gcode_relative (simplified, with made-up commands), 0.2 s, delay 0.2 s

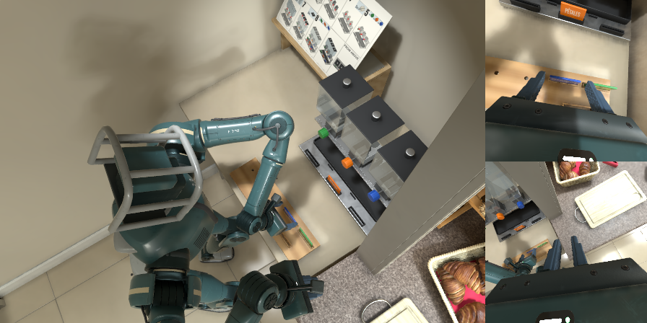R 420 -216 443, 56 14 -82, 25 -97 1, 20. L 369 70 84, 55 34 -76, 52 -86 -1, 78. Base. Camera 358 -338 1392, -9 42 -90, 99 0 -11

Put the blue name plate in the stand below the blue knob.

T2 G91 G1 X5.6 Y3.0 Z-19.0 A-0.1 B0.1 C0.2 S77.9
